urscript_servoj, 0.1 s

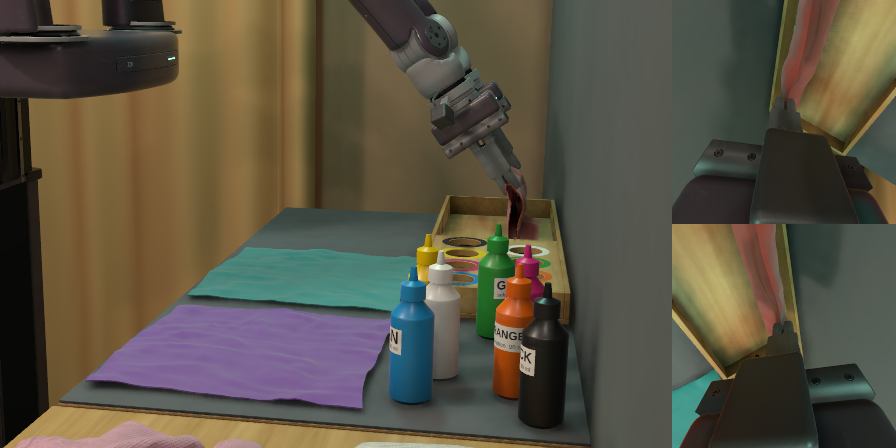R joints -15 59 26 52 -43 12 -34, 678 -52 101, 57 1 -82, 82 0 57, 2. L joints -10 57 24 58 -46 8 -37, 680 105 104, 57 0 -82, -82 0 -57, 2. Torso joints 816. Base. Camera 685 -1446 337, -17 96 -21, 98 18 1
servoj([-0.2698, 1.0270, 0.4519, 0.9158, -0.7567, 0.2107, -0.5993]) # right
rq_move(249) # right
servoj([-0.1700, 1.0029, 0.4200, 1.0199, -0.7953, 0.1384, -0.6398]) # left
rq_move(249) # left
set_torso([0.816])
set_base([0.000, 0.000, 0.0000])

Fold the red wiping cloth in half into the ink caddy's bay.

servoj([-0.2757, 0.9754, 0.5887, 0.8586, -0.8639, 0.1946, -0.4852]) # right
rq_move(247) # right
servoj([-0.1751, 0.9345, 0.6094, 0.9166, -0.9061, 0.1290, -0.5242]) # left
rq_move(251) # left
set_base([0.000, 0.000, 0.0002])
